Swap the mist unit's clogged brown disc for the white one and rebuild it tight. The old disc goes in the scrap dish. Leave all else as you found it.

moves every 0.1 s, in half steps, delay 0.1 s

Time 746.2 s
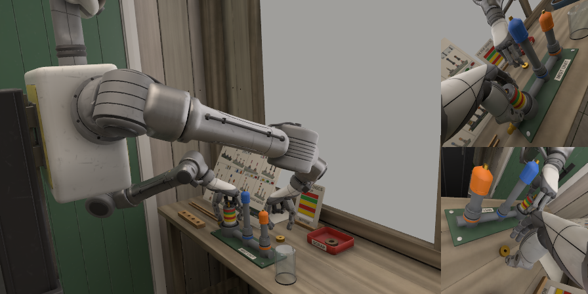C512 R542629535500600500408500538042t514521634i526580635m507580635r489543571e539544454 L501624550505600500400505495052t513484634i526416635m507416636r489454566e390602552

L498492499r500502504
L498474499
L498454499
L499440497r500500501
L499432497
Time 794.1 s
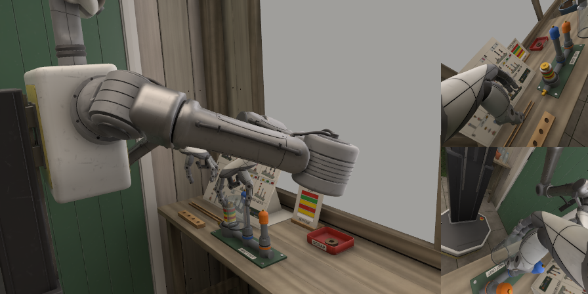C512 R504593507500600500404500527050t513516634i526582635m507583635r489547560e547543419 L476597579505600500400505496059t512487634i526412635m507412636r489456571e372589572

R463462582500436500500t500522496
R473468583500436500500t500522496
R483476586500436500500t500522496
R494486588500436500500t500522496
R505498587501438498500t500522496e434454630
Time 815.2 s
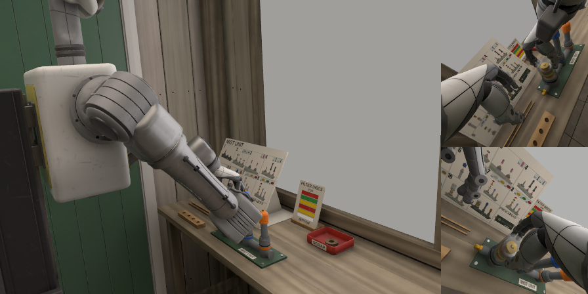C512 R501611550500600500589500546053t513515634i526585635m507584635r489546560e504584456 L476597579505600500400505496059t512487634i526412635m507412636r489456571e372589572

R498498499500428500500t500500499i500502500m500502500e569474453
R499498497500394500500t499497500i500505500m500505500
R501496494500382500500t499496501i500503500
R501496494501382503500i500502500e601418448
R499496497501380503500t500499500r501499504
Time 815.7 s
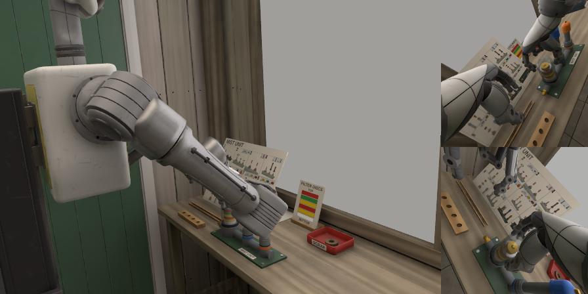C512 R500611550502600499541500591061t512512634i526589635m507589635r488546560e521576446 L476597579505600500400505496059t512487634i526412635m507412636r489456571e372589572

R499496497502384505500t500502500r501499506
R501494498502392505500
R504494497500398504500r500499506e543386546
R504494497499398502500m500499500r500499505
R500492500500398504500r500499505
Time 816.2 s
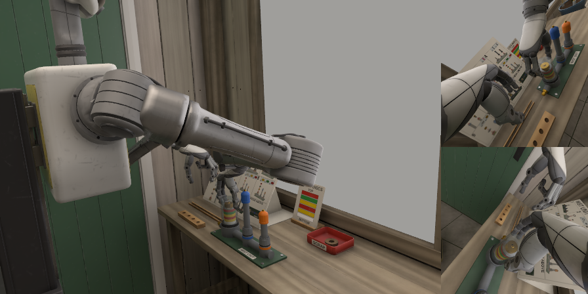C512 R501611550502600499443502582061t512512634i526589635m507590635r489545566e540547448 L476597579505600500400505496059t512487634i526412635m507412636r489456571e372589572

R498492499500392504500
R496494498498384504500
R495494497497382501500
R494494499497382501500
R495496497497380501500
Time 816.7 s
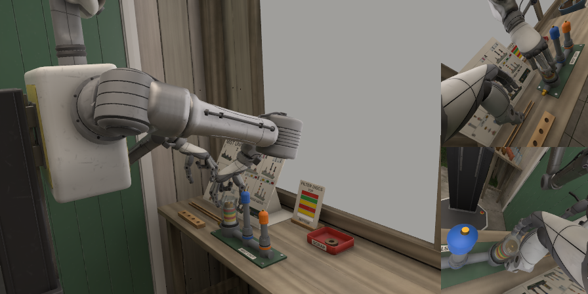C512 R501611550501600501400501495060t512512634i526589635m507589635r489544571e532539470 L476597579505600500400505496059t512487634i526412635m507412636r489456571e372589572

R497496496496386498500t500501500i500499500m500498500e415478599
R497496496496424498500t501505500i500495500m500495500
R497496496496470498500m500495500
Rt501505500i500495500m500495500
R500498496501506498500t500501500i500499500m500499500
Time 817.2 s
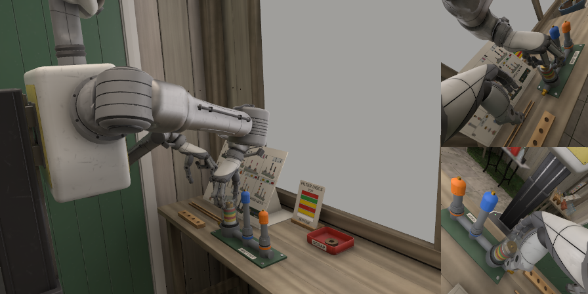C512 R500610550500600500432500426054t513515634i526586636m507586636r489544571e517536489 L476597579505600500400505496059t512487634i526412635m507412636r489456571e372589572

R499498497501544498500t500508499i499497500m500496499r500500499
R499500497500588500500t501516498i499493499m500492498r500500497e553514444
R502500496502614501500t501522496i499489498m499489497
R502498496502618501500t501521496r500500497e575518399
R500498496503620504500t501522496i499488498m499488497r500500497
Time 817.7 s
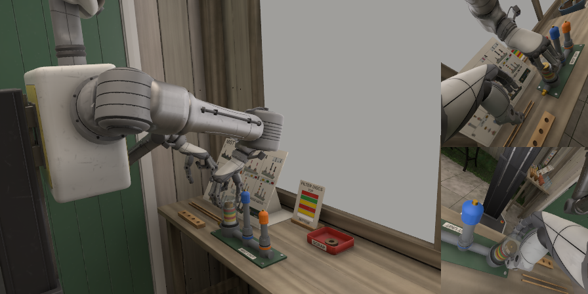C512 R500610550502600500404502471051t513518634i526585635m507585635r489544569e527538478 L476597579505600500400505496059t512487634i526412635m507412636r489456571e372589572

R500498496504618502500t501521496r500500497
R500498496504612502500t501521496r500500497
R499498497504604502500t501521496r500501497e528522418
R497498496504600502500t501521496r500501497e502566424
R497498496504602502500t501521496m500488498r500501497
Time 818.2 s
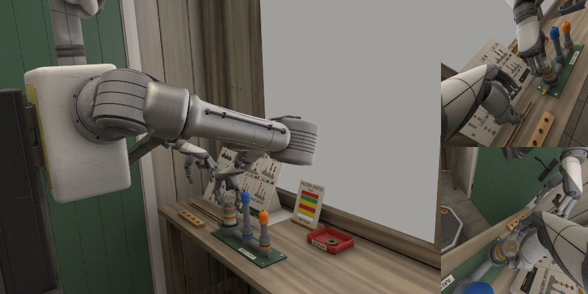C512 R501611550501600499426502568050t513518634i526584635m506584635r489544564e541541453 L476597579505600500400505496059t512487634i526412635m507412636r489456571e372589572

R497498496504606500500t501522496r500501497
R496498498503612499500t501522496
R498498499503616499500t501522496r500501499
R498498499504618497500t501522496
R498498499502620496500t501522496m500489497e406576552
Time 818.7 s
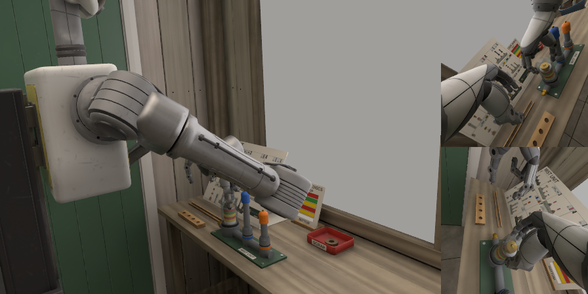C512 R501611550499600499516501599050t513517634i526584635m507584635r489546561e529569443 L476597579505600500400505496059t512487634i526412635m507412636r489456571e372589572

R498498499501620498500t501522496e407554572
R498498499501604498500t500515498i499493499m500493498
R498496499502560496500t500504500i500499500m500499500
R498496499499522497500t500501500i500501500m500501500
Rt500500499i500501500m500501500
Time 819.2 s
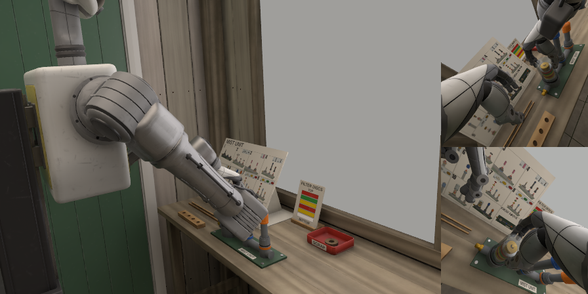C512 R500611550499600500588500548051t513516634i526584635m507584635r489546561e507583456 L476597579505600500400505496059t512487634i526412635m507412636r489456571e372589572

Rt500500499i500501500m500501500
R498498499501500498500i500502500m500501500
Rt500498500i500504500m500504500
R499498497t499497501
Ri500502500
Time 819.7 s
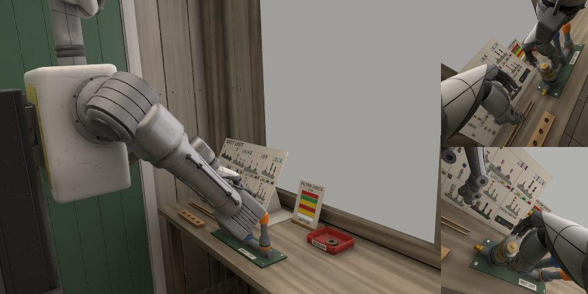C512 R500610550500600500589500546056t513514633i526587635m507586635r489546561e507583457 L476597579505600500400505496059t512487634i526412635m507412636r489456571e372589572

R499498497500486500500r500499503
R499498497500442500500t500501500r500499506e558476461
R502498496500402500500r500497507
R503498495500386500500r500499506e601438431
R500498496501382503500i499500500r500499505
